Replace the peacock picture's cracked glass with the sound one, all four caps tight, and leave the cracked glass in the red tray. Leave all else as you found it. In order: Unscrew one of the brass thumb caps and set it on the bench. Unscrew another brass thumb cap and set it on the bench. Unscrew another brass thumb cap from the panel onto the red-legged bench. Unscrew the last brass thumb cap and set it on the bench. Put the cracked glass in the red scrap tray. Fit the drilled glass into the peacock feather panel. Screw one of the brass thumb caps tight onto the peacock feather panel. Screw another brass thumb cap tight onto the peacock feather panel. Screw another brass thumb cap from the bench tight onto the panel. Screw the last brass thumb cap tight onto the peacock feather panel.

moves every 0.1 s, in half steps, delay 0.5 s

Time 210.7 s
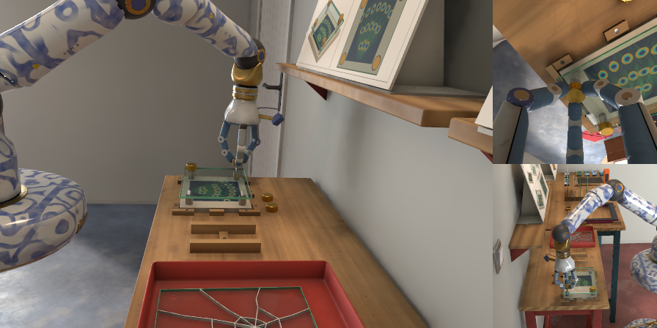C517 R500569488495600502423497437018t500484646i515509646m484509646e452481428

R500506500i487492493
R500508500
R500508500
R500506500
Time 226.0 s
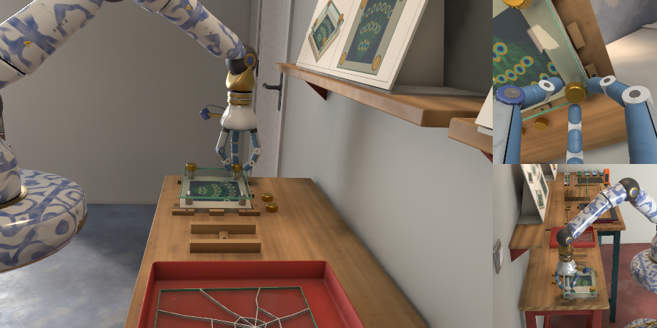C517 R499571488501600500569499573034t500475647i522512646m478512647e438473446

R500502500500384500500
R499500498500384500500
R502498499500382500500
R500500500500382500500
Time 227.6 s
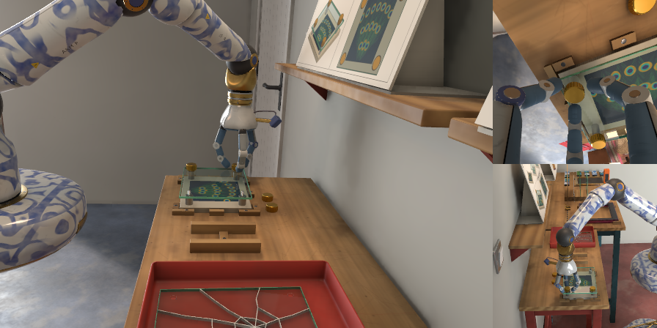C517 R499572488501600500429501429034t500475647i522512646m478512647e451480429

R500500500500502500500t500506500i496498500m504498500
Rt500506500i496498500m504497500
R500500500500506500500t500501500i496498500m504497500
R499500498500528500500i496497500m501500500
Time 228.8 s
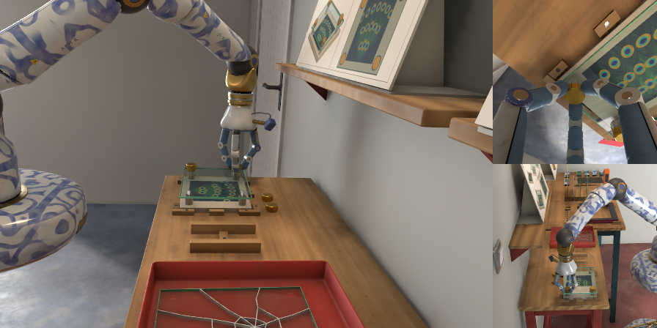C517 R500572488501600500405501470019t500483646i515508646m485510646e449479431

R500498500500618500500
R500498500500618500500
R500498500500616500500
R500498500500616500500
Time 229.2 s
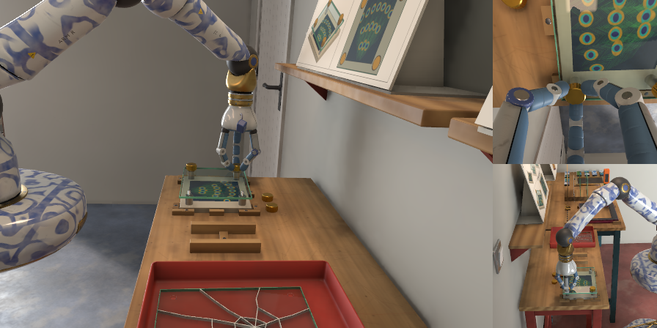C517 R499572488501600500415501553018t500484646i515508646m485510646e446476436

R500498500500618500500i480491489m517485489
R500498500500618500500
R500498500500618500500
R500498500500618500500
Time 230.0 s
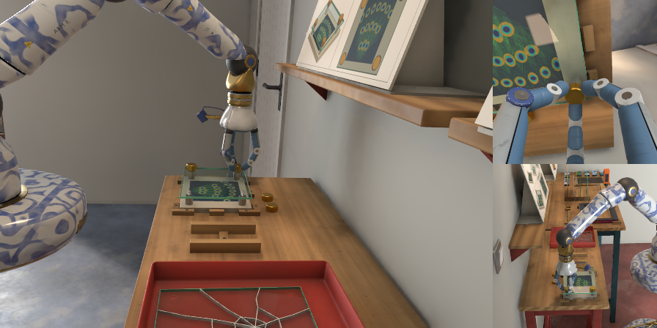C517 R499572488501600500565499576018t500484646i515508646m485510646e439474446

R499500498500618500500
R499498498500618500500
R499498498498618501500
R499500498498616501500i480492489m517485488
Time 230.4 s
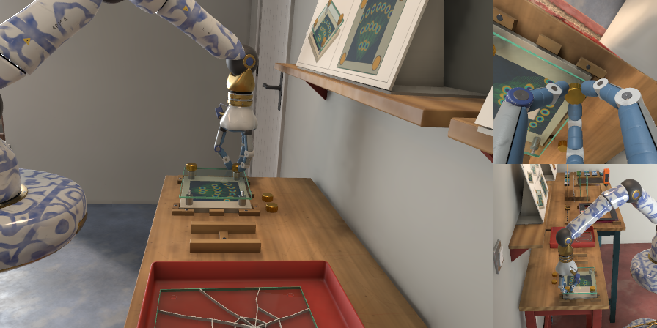C517 R499572488501600500600499500018t500483646i515508646m485509646e436474451

R499500498499616498500
R499498498499618498500e479510530
R499498498500618500500
R499500498500618500500
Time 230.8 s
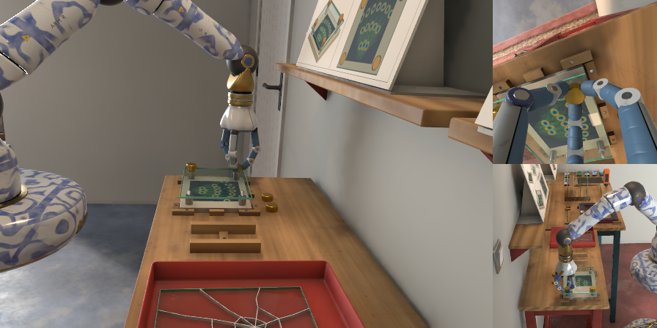C517 R499572488501600500565500424018t500483646i515508646m485509646e433474456

R497500499500618500500
R497498499500616500500
R497498499500610500500
R497498499500570500500
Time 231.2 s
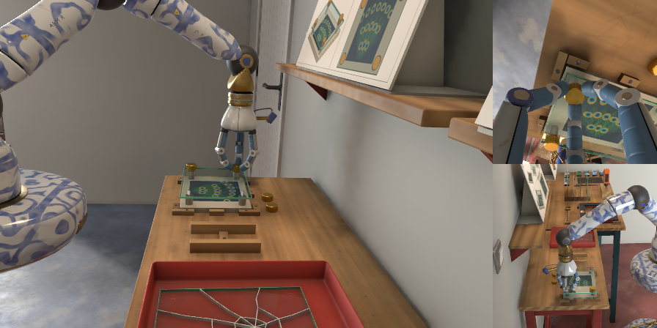C517 R499572488501600500485500401018t500483646i514509646m484509646e429476462

R498498501498526501500i482491489m519486488
hold
hold
Rt500512494i486493492m514489491
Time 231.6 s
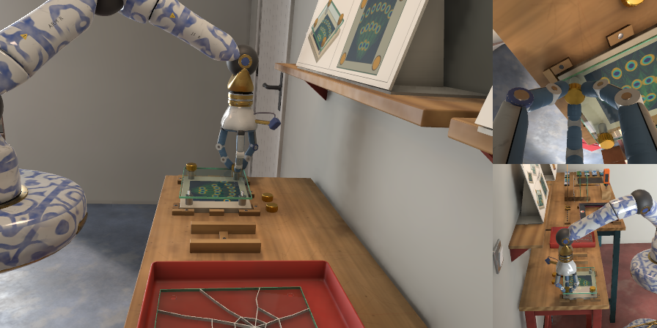C517 R499572488501600500415501447018t500483646i514509646m484509646e426479467

Rt500504499i495498498m505496498
R498498501500496500500t500499500i500501500m499500500
R500498500500492500500t500499500i501501500m499501500
R500498500500472500500t500499500i501501500m498501500
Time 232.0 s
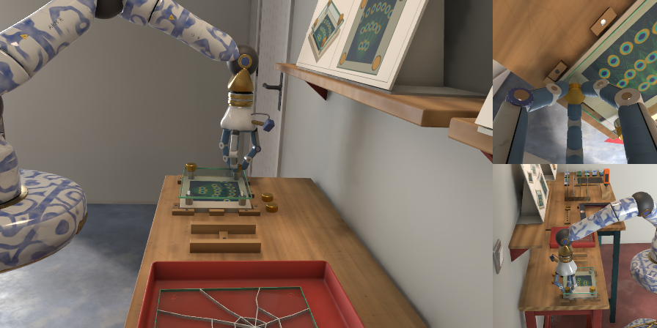C517 R499572488500600500406500466018t500483646i514509646m484509646e425480470

R500498500500444500500t500498499i501501499
R499500498500414500500t500494499i504502499m495503499
R499500498500394500500t500494499i506503500m496502500
R500498500500386500500i505502501m497502500
R500498500500382500500
R500500500501382502500
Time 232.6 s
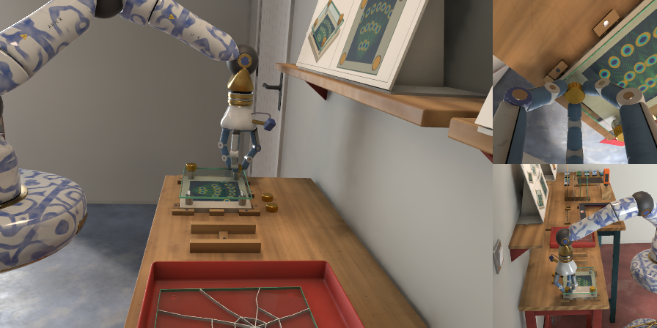C517 R499572488501600500409500458023t500481647i517510647m482510647e426480469

R500500500501382502500
R500500500500384500500
R500498500500382500500
R500500500500382500500
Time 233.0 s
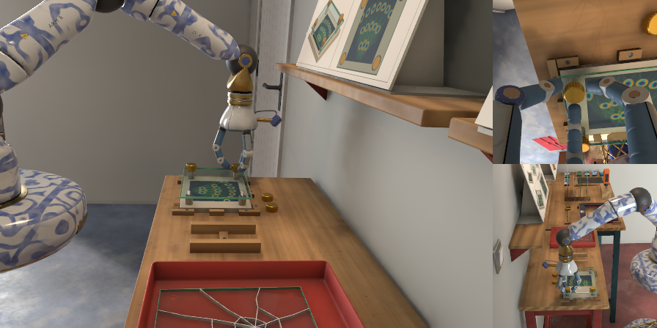C517 R499572488501600499459500409034t500475646i521513646m479512646e428477464

R500500500501382502500
R499500498501382502500
R500498500500384500500e511496481
R500498500500382500500
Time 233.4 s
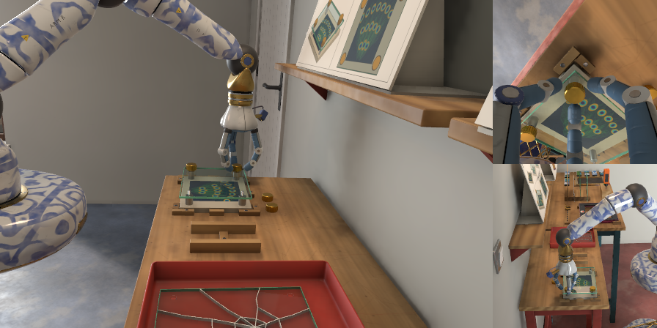C517 R499572488501600500533500406035t500474646i522513647m478512646e431475459

R500500500500382500500
R502500499501384502500
R500500500500382500500
R500500500500382500500
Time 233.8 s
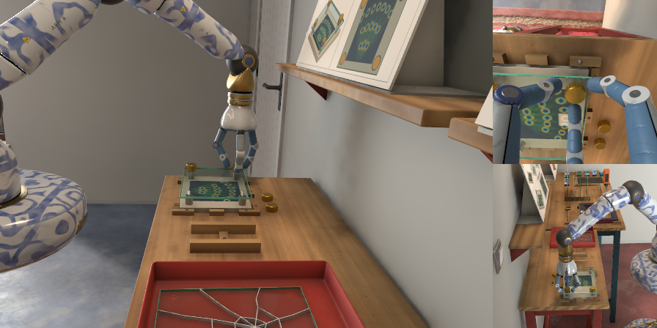C517 R499572488501600500597499474035t500474646i522513647m478512646e434474453

R499498498500384500500
R500498500500382500500
R500500500500382500500
R500500500498382501500
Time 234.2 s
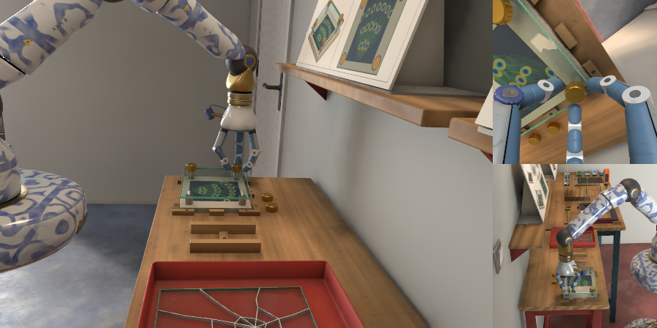C517 R499572488501600500583499556035t500474646i522513647m478512646e437474448

R500500500500384500500
R500500500500382500500
R499500498500382500500
R500500500500384500500
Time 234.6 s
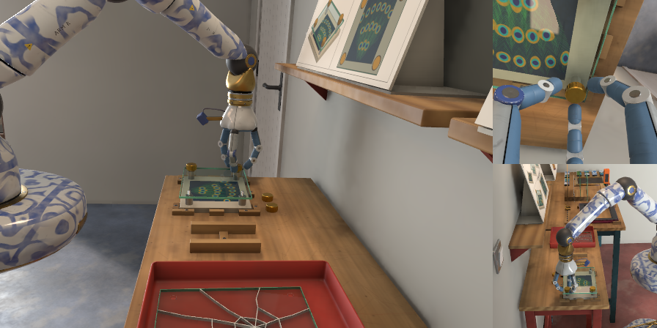C517 R499572488501600500522499598035t500474646i522513647m478512646e440474443

R500500500500384500500
R500500500500382500500
R500500500500382500500
R500500500500382500500
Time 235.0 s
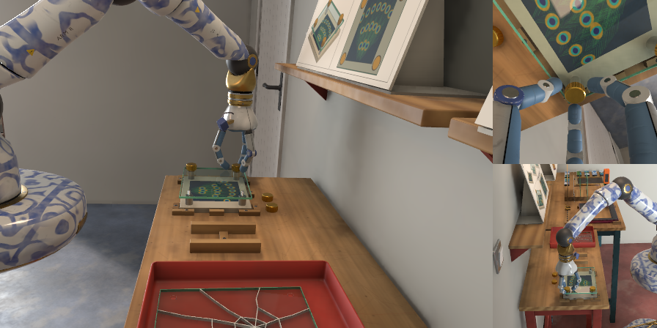C517 R499572488501600500440501580035t500474646i522513647m478512646e444475438

R500500500500392500500
R499500498500432500500
R500500500500474500500
R500498500500496500500
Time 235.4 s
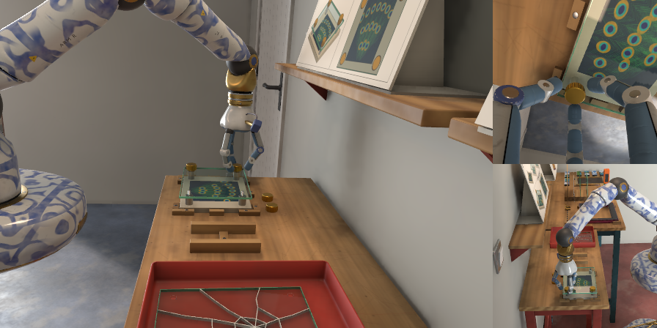C517 R499572488501600500400501495035t500474646i522513647m478512646e448478433

hold
Rt500502500i497498500m502499500
Rt500504500i496497500m504498500
Ri495497500
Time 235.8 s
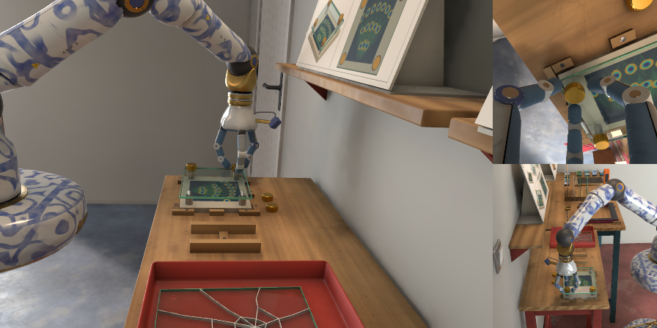C517 R499572488501600500428501431035t500474646i522513647m478512646e451480429

Rt500504501i495497500m504498500
R500500500500502500500t500504501i495498500m504498500
Rt500504500i495497500m504498500
R500502500500506500500t500506500i495497500m501500500
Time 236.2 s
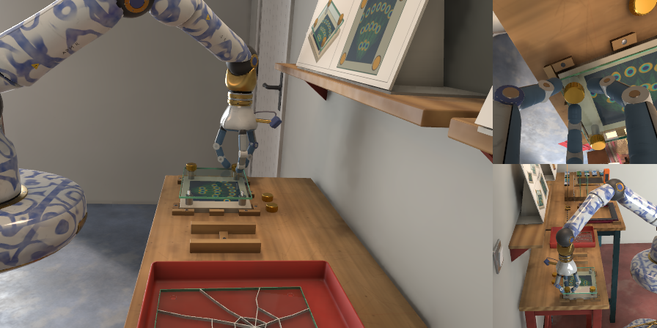C517 R499572488501600500429501429034t500475646i522513647m479512646e451480429

R500502500500528500500t500502499i497498499m502499499
R498500501500554500500t500505498i493496496m507496497
R498502501500582500500t500508495i489494493m511493494
R500502500500604500500t500508496
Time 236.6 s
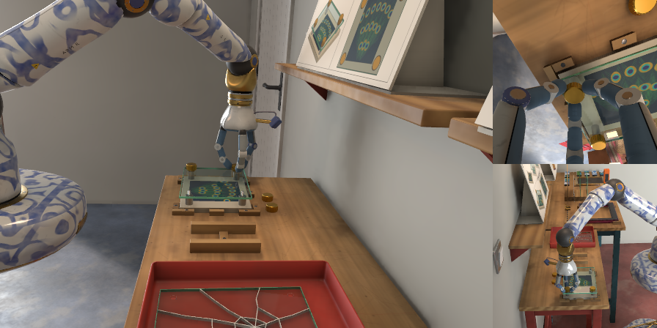C517 R499572488501600500429501430022t500480647i516509647m483510647e451480429

R500500500500616500500t500509496i487495494m510493495
R500500500500620500500m509493495
R500500500500618500500
R500500500500618500500t500508497
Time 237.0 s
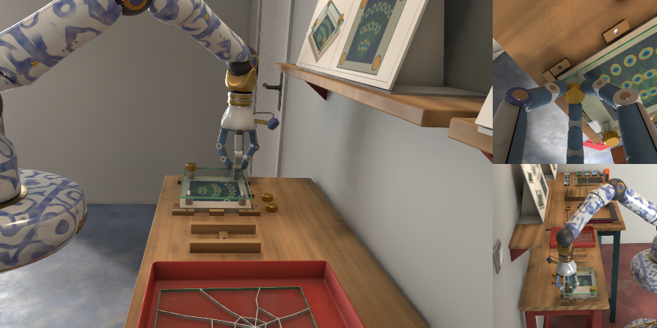C517 R499572488501600500412501452020t500481647i516508647m484510646e450480430

R500500500500618500500
R500500500500616500500
R500500500500618500500
R500500500500618500500
